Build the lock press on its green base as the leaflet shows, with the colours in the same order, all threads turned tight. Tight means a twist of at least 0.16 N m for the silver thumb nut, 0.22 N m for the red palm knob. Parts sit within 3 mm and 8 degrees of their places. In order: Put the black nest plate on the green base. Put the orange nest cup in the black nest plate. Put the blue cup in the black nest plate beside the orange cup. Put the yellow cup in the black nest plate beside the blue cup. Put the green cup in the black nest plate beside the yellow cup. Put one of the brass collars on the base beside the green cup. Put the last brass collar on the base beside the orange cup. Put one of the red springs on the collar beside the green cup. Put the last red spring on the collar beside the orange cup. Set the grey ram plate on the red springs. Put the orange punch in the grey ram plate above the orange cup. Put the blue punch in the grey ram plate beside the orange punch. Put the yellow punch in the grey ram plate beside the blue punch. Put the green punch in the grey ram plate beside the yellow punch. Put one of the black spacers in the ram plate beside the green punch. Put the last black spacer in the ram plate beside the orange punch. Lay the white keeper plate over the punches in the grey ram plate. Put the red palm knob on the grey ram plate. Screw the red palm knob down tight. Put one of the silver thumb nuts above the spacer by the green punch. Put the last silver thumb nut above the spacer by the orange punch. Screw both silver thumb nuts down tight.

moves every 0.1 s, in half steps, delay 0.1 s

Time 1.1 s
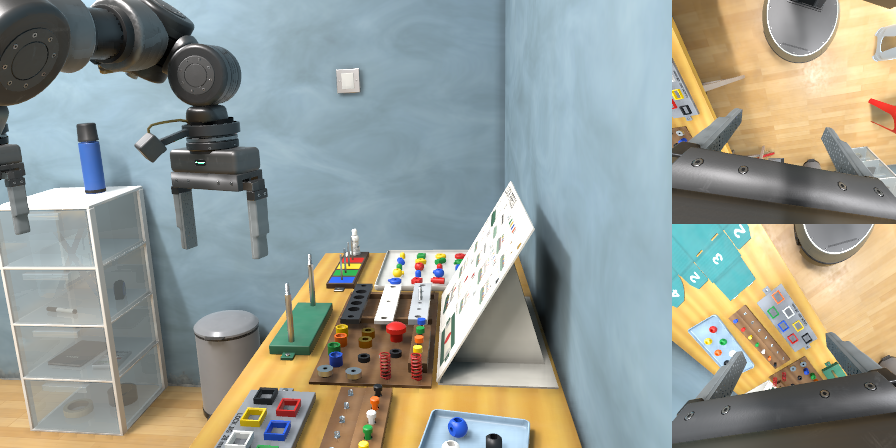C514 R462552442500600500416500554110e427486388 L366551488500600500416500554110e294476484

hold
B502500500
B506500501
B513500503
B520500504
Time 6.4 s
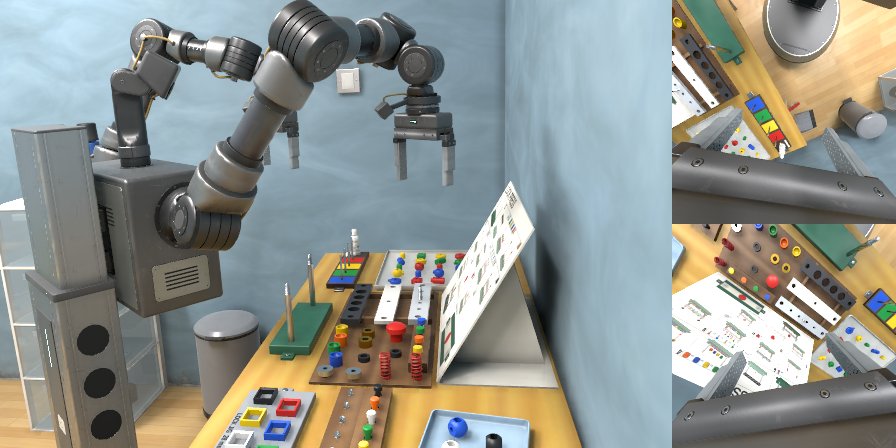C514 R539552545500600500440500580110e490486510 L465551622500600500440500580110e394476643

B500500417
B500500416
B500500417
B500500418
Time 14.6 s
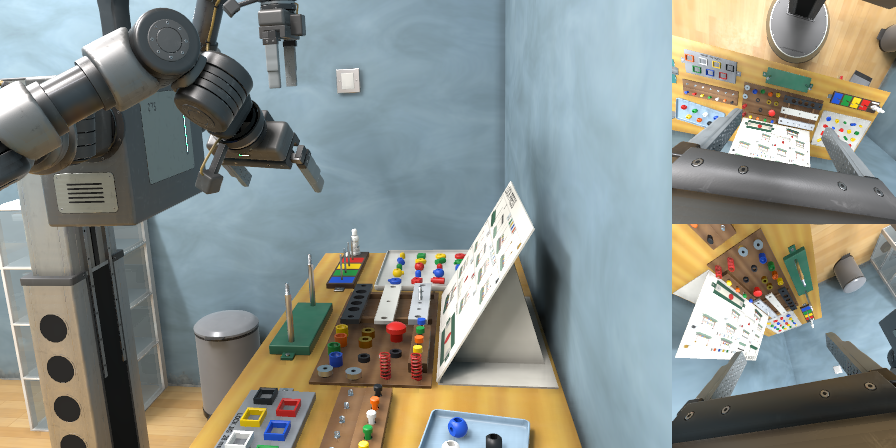C514 R478538483525565572407496536110e404514410 L476504546500600500517500599110e444428610

R500504564485470487500e559474516
R497502552487474487500e547478515
R495502544489476489500e541476514
R496502534490482493500e533478512
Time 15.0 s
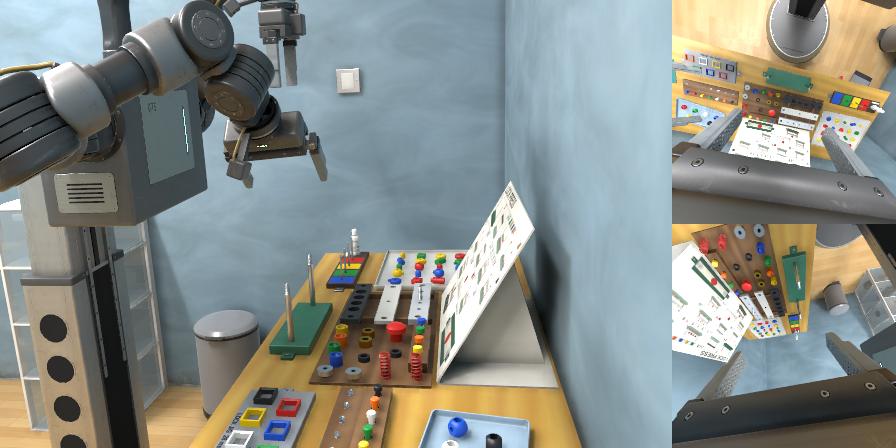C514 R478539495516571569401507515110e416509413 L476504546500600500517500599110e443428610

R496502526490486493500e527478514
R497502518494490496500
R497500510496494498500
hold
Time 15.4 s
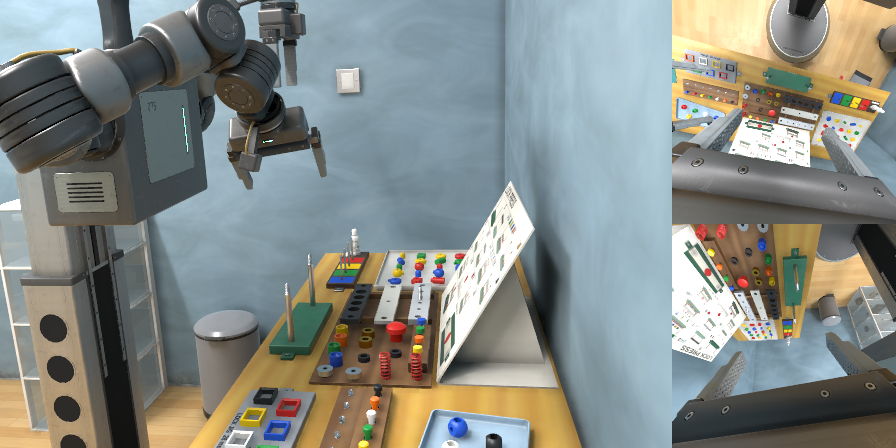C514 R478539500512574566401512505110e422505415 L476504546500600500517500599110e444428610

hold
hold
R504508498498500504497 L502510504500496500500
R508520494491500510500 L506524506500490500495
R519538489483500511500 L513548513500480500500
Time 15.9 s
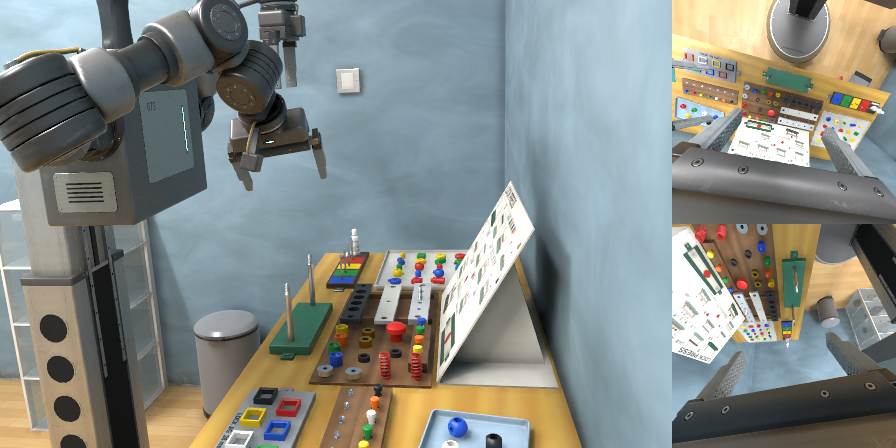C514 R478541500510575565401510504110e424505416 L476505546500600500515500599110e444428610

R529554486475500511475 L521570519500472500489
R537574482467500512500e562472536 L527588526500464500500
R543584477461500512473e567450548 L528598528500460500494
R546588473457498507500e567446552 L528604530500458500500
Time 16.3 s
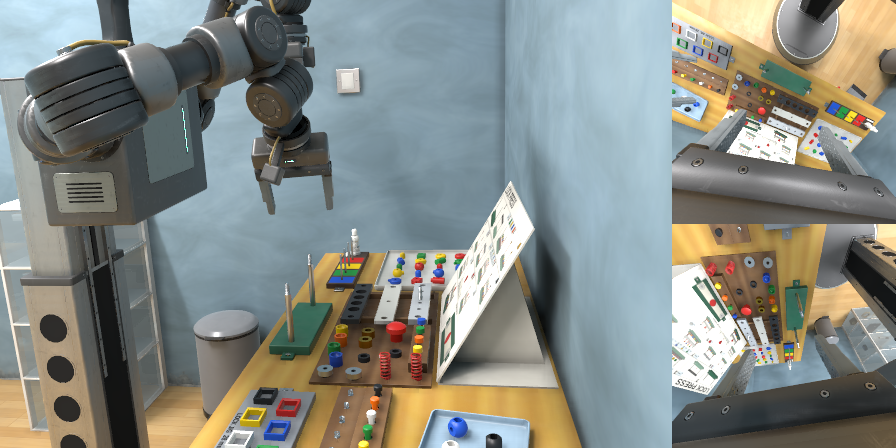C514 R484553496503587550400502503075e434502421 L480521550500600500493500600094e453432612

R544590473458498501484e567454558 L526604530498458500495
R544592473458498500500e570474562 L526604530498456500500
R544588475458498500489e572480568 L526604528500458500494
R539580476462498500500e566490566 L528606528500458500500
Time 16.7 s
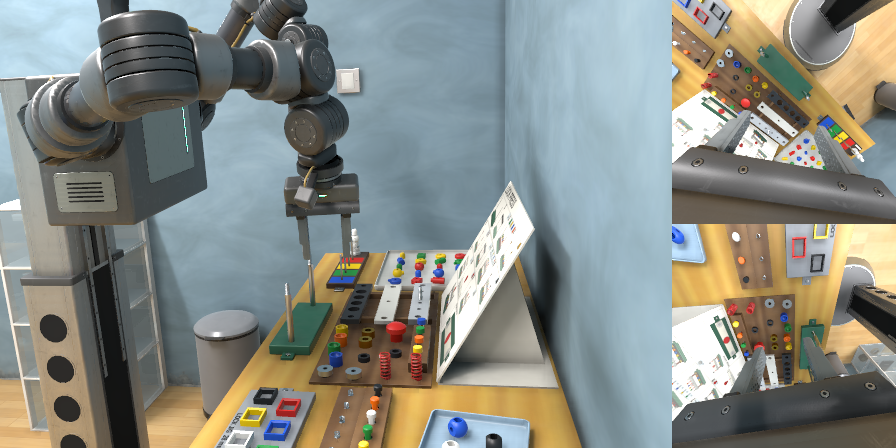C514 R494572491500598522400500501045e448494433 L486543556499600500462500593083e468441613

R535566480468498498497 L528606528500458498494
R523546487478498499500 L526602528500456498500
R512526493486500497500 L526602528500456500495
R504512496 L526604528500458500500
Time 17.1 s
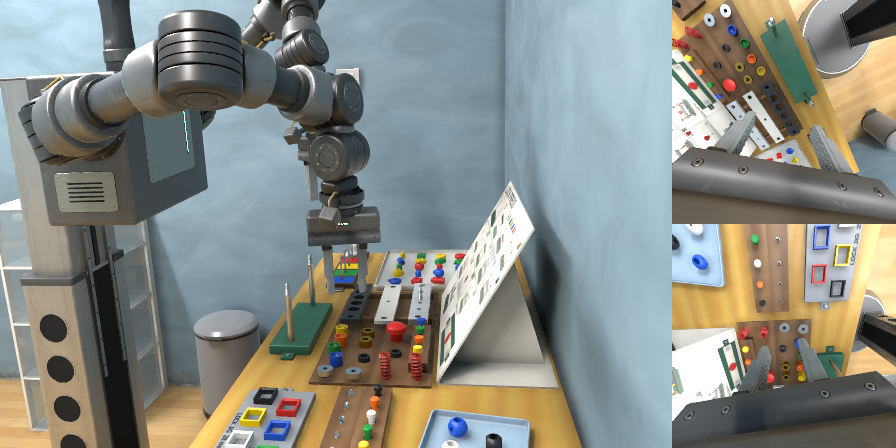C514 R500584487500600502400500499038e460494444 L492565562500600500436500577071e481454612

R500504498498500500500 L528604528500458498494e561592512
L528604528500458498500e563606522
L526604528500458500494e557608525
L528606530500456500500e547604525
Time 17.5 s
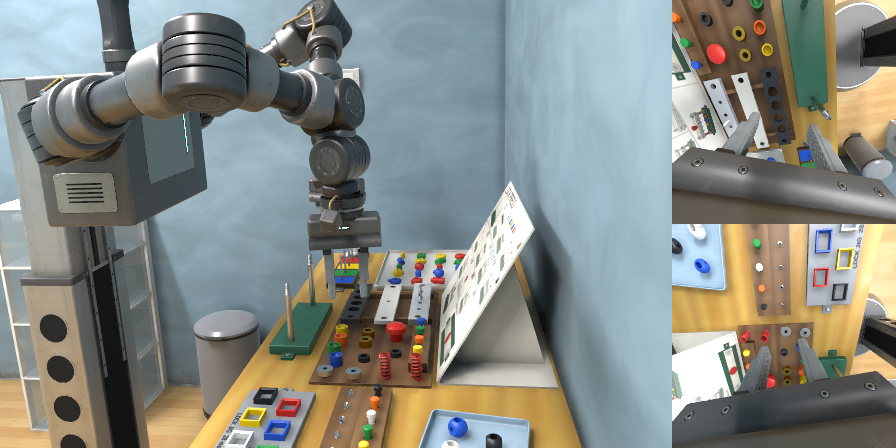C514 R500586486500600500400500500038e461494446 L498587568500600500415500553060e494474614

L526602528500458498496e539608526
L523592525500462498500e529598524
L521578521500468500500
L515556515500478500500
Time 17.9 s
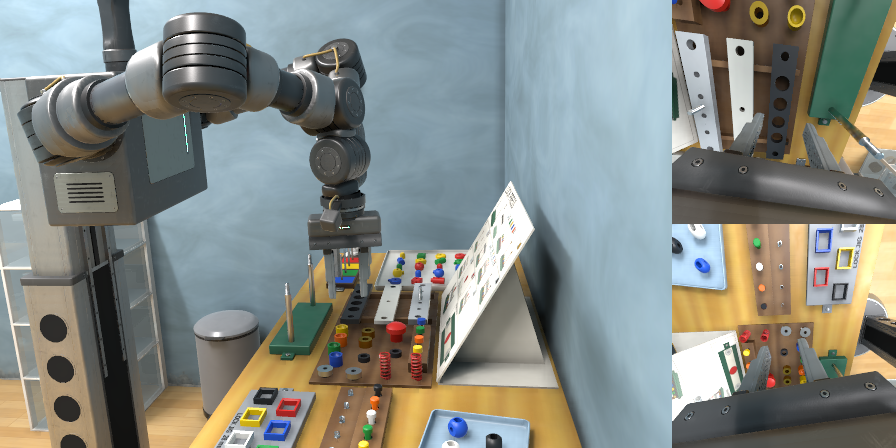C514 R500585486500600500400500500038e461494446 L503607573500600500404500527055e503496619

L508534508500486498500e507538514
L504514504
L502504502498498500500
hold
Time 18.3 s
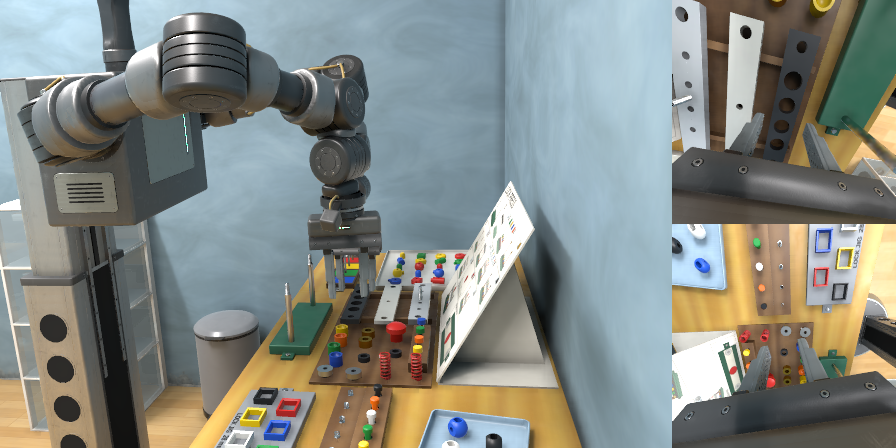C514 R500585486500600500400500500038e461494446 L505614575500600500402500518055e504505622

L498500500500500500500
hold
R500500500
L500512498
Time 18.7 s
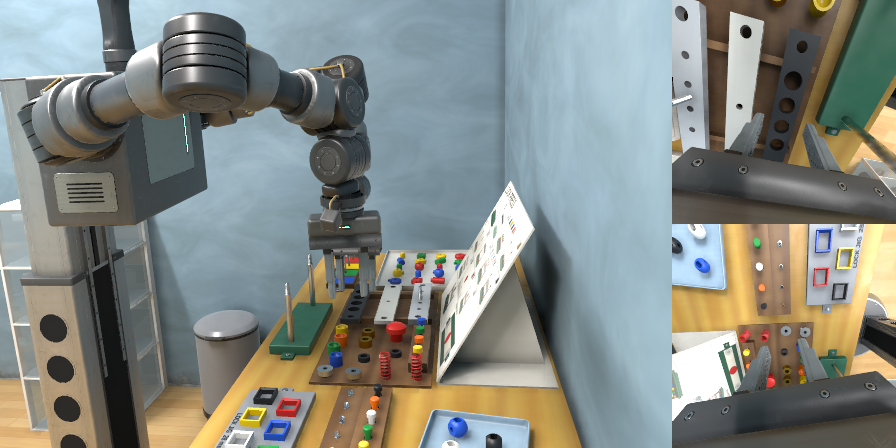C514 R500585486500600500400500500038e461494446 L505614575500600500402500518055e504505622

L500528498
L500536500e502538498
L500534500e504544508
L500520500e504532508
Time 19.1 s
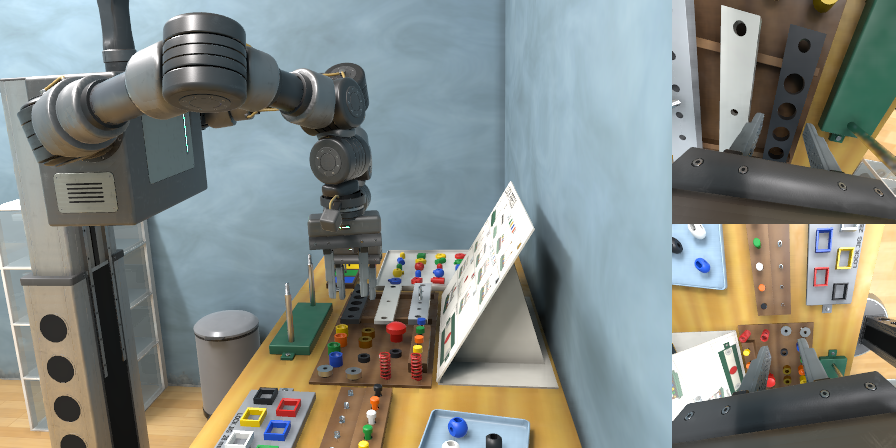C514 R500585486500600500400500500038e461494446 L505620575500600500402500518055e505509621

hold
L500500500
hold
hold
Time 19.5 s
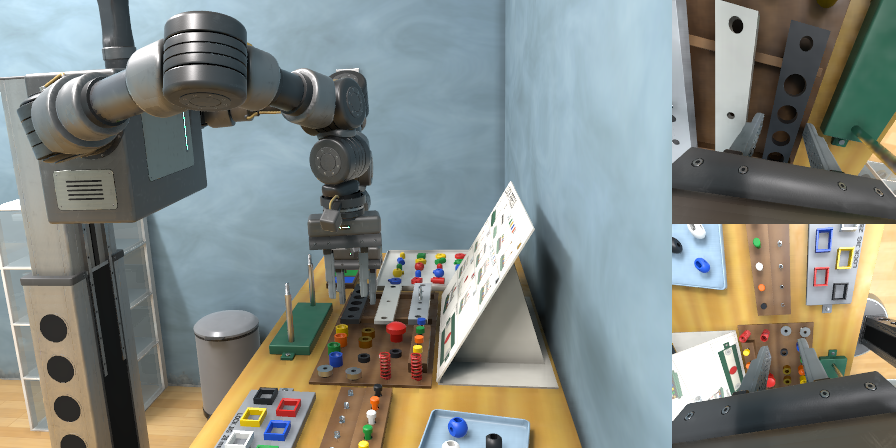C514 R500586487500600500400500500038e461494446 L505622575500600500402500518055e505513622

L500500500500500500460
L500500500500500500460
L500498500500500500460
L498498500500500500460
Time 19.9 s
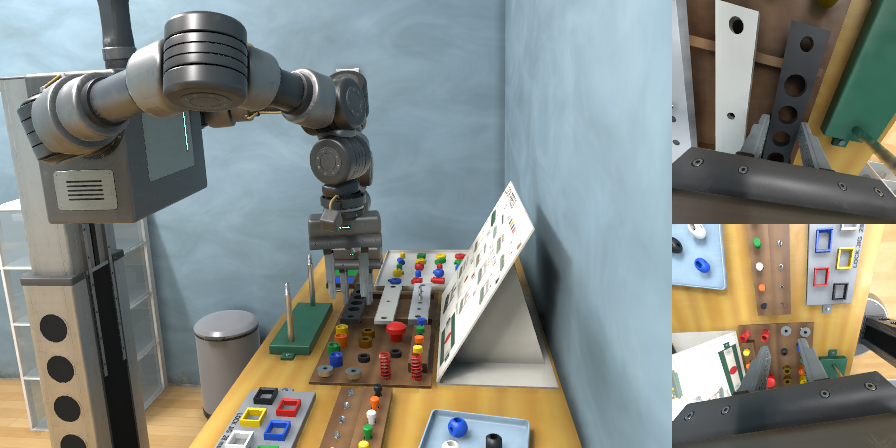C514 R500585487500600500400500500038e461494446 L505622575500600500402500518038e505513622

hold
L500500500
hold
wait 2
L500486500
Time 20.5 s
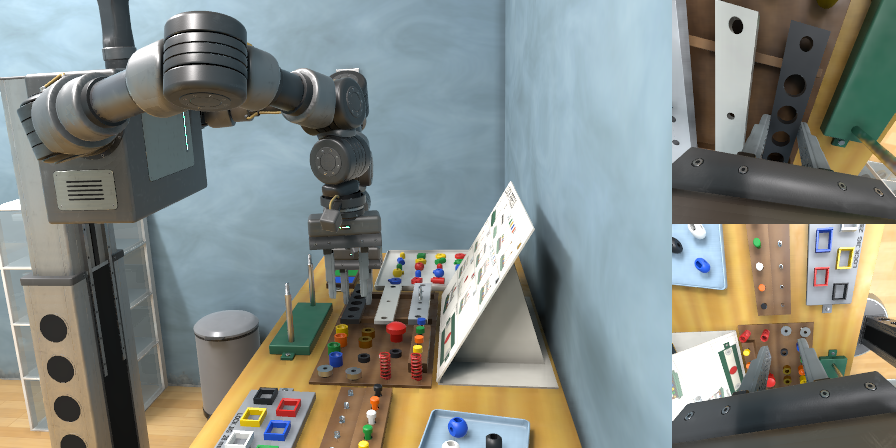C514 R500585487500600500400500500038e461494446 L505622575500600500402500518038e505513622

L498470496
L489450479
L476436461
L463428442
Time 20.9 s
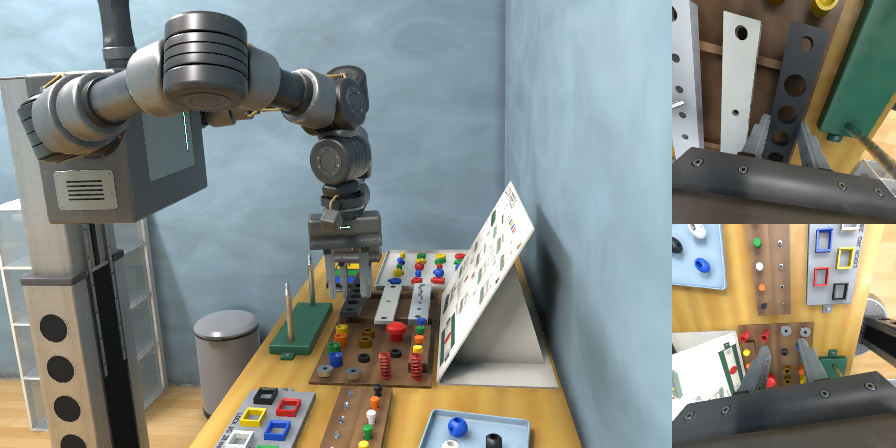C514 R500585487500600500400500500038e461494446 L504616573500600500402500518038e505509622

L456426431
L446426435
L437426444
L428428460
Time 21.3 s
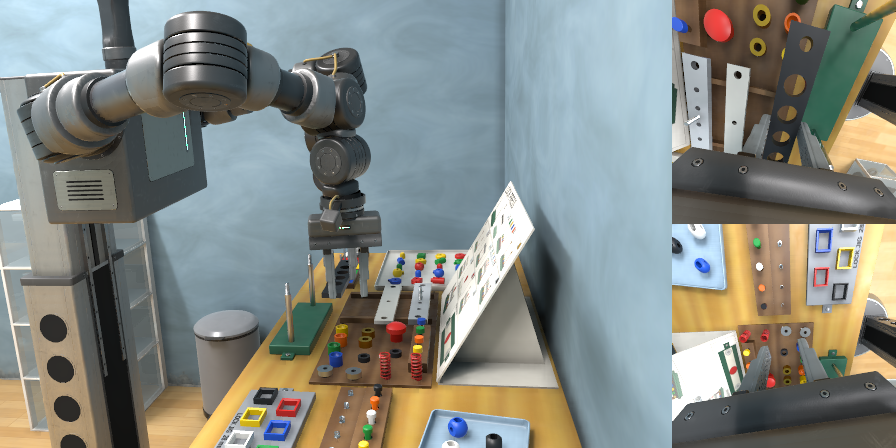C514 R500586486500600500400500500038e461494446 L495601560500600500402500518038e502499612

L428436470
L435456478
L449480483e486480471
L469504490500498500500
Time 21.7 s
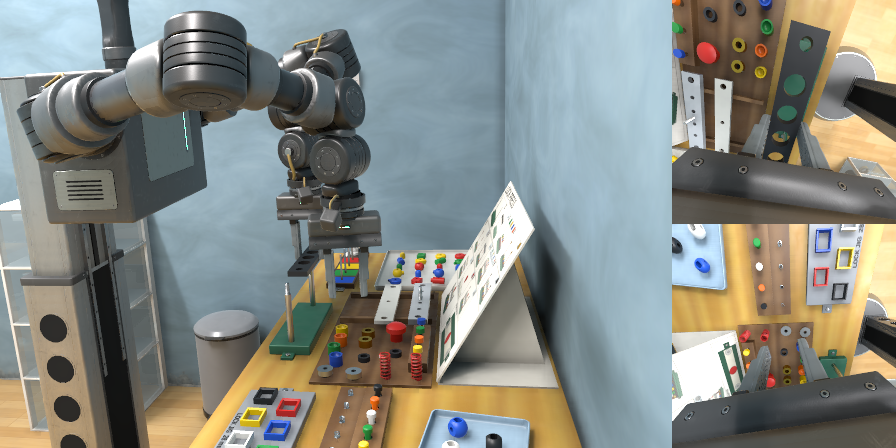C514 R500585487500600500400500500038e461494446 L480588553500600500402500518038e498490604

L484516497
L494514500
hold
hold
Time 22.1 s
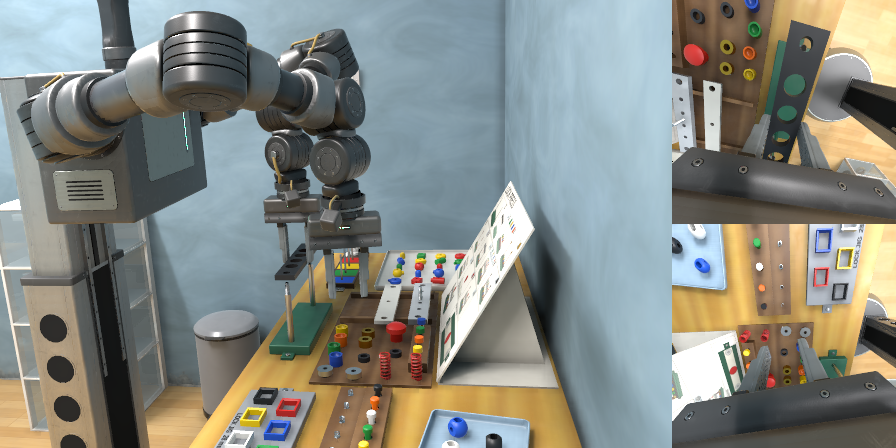C514 R500586486500600500400500500038e461494446 L476589552500600500401500517038e497491601

hold
L500508500
L500518502
L500526502
L500530500
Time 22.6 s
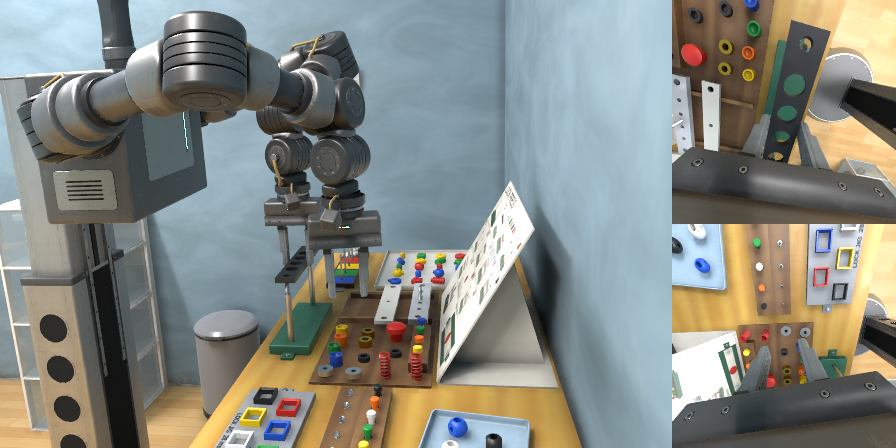C514 R500585486500600500400500500038e461494446 L476591552500600500401500517038e498492600

L500542500
L500556500
L500572500
L500582500
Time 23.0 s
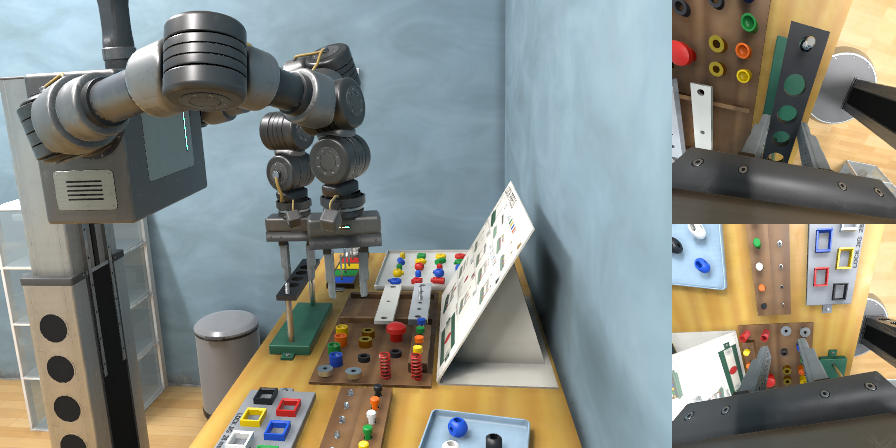C514 R500585486500600500400500500038e461494446 L476600552500600500401500517038e498500599

L500582500500500500500
L500574500
L500550500
L500528500
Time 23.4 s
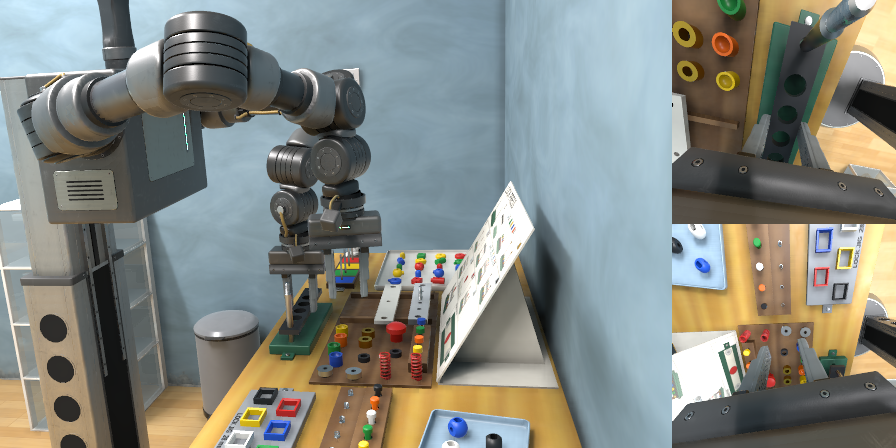C514 R500586486500600500400500500038e461494446 L476617552500600501401500517038e499514597

L500512500
hold
hold
hold
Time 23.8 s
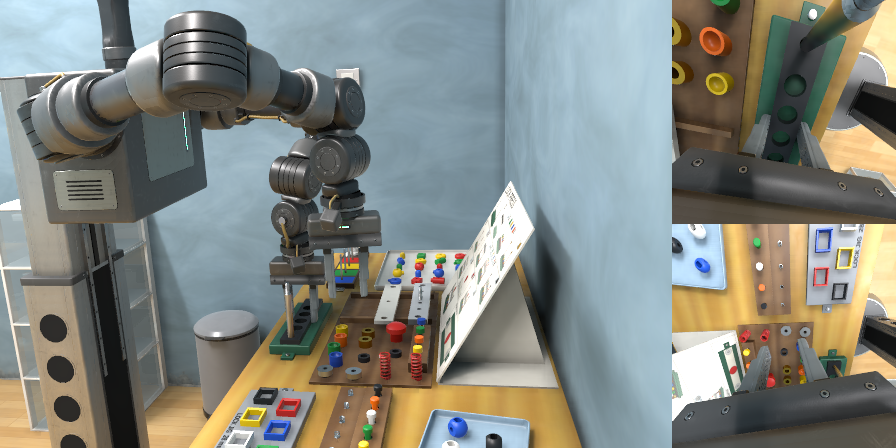C514 R500585487500600500400500500038e461494446 L476621552500600499401500517038e499517597

L500500502502500500510
hold
hold
hold
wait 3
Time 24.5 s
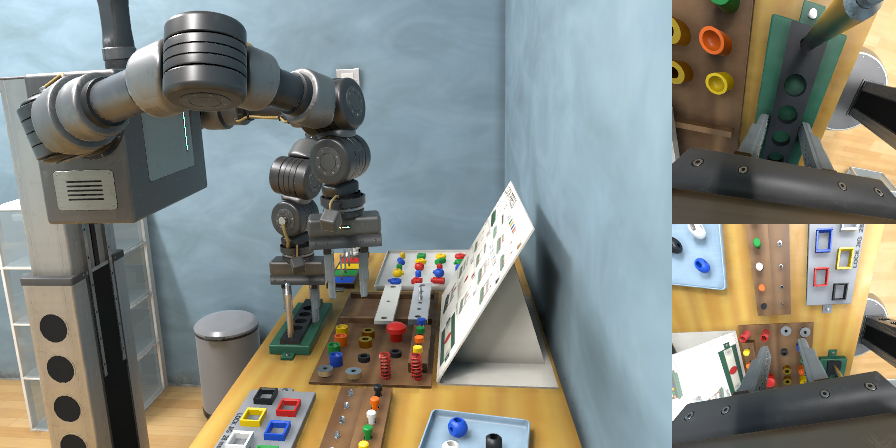C514 R500585486500600500400500500038e461494446 L476621552500600500401500517048e499517597

hold
R500502506500502500500 L500494500
R499508512500506500500 L500484502
R496518526500514500500 L501466514
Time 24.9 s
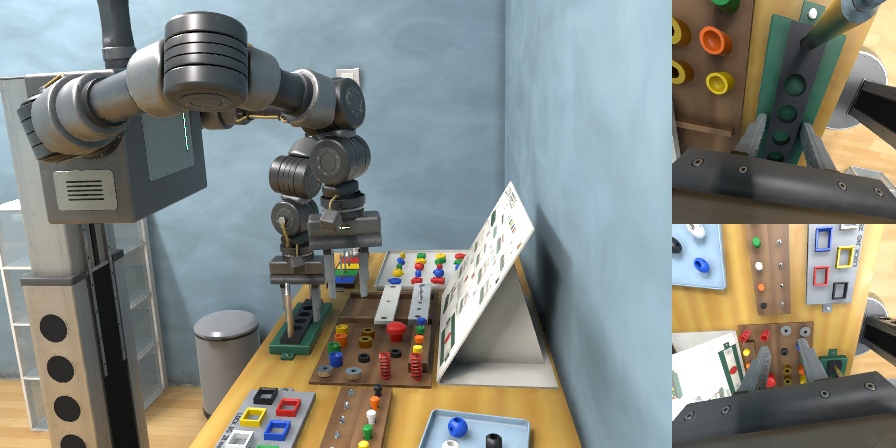C514 R500586487500600500400500501038e461494446 L476620552500600500401500517048e498517597

R494530542500526500500 L504446532e512448533
R492542560500536500500 L509440555e517440553
R489552576500542500500 L513448579
R489558583500548500500 L518456595500500500503
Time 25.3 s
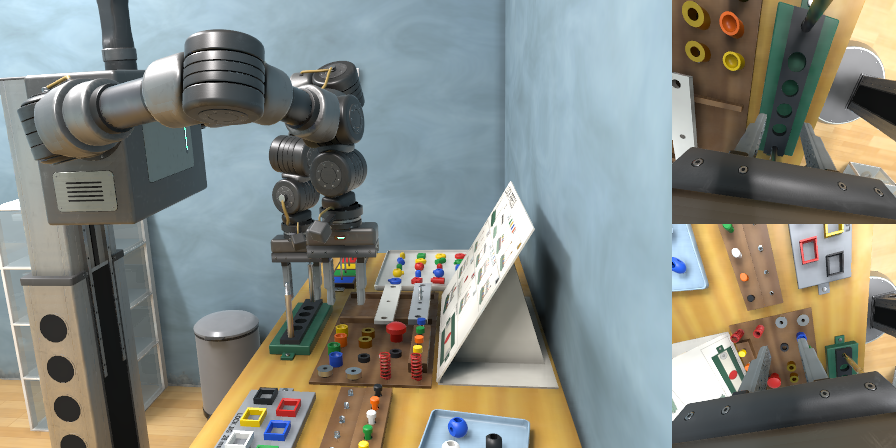C514 R499593497500600500402500521038e466499450 L477610560500600500401500517048e501508603

R489562585500550500500 L518462601
R491560584500550500497 L524462598
R489560585500550500497 L534462596
R489554578500546498500e526548564 L543462591e494458608
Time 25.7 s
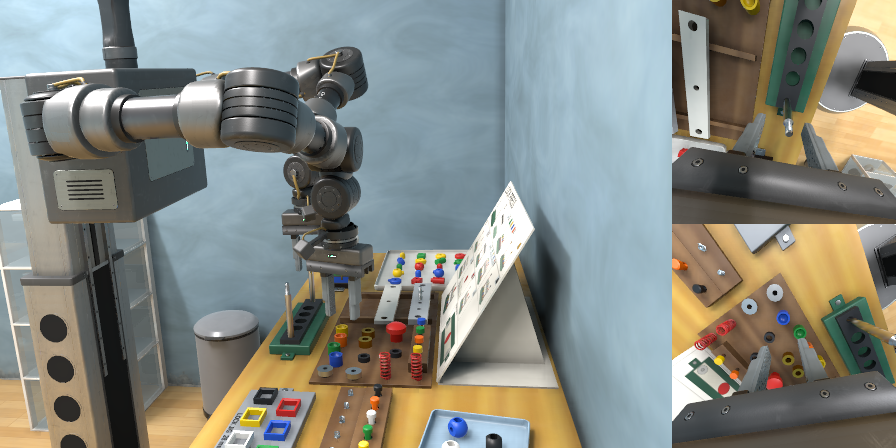C514 R497606514500600500416500554038e474510463 L482601581500600500401500517051e504499624

R490548568500540498497e521542557 L551462587
R493536552502532500500e513530543 L559462582
R496522534502520500500e506524526 L563462578
R497512516500510500500e503514514 L568462572502500500503
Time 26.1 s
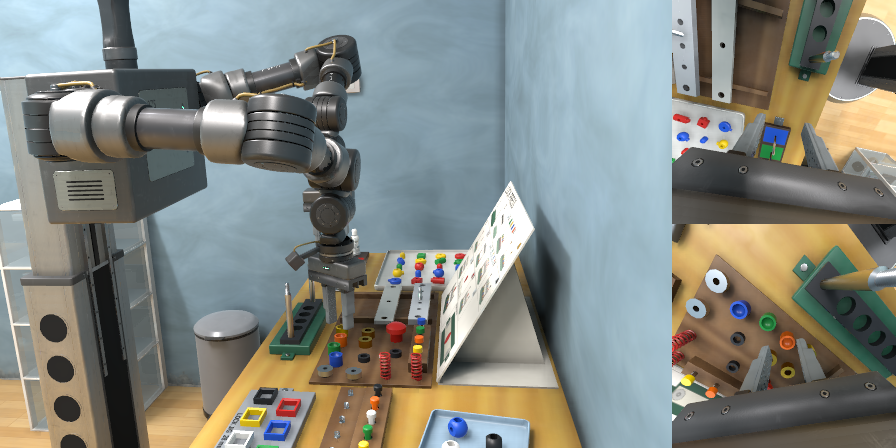C514 R495615528500600500433500574035e479519475 L493593599500600500401500517051e502491647

L572464570
L572466566
L567468558500500500500
L555474545
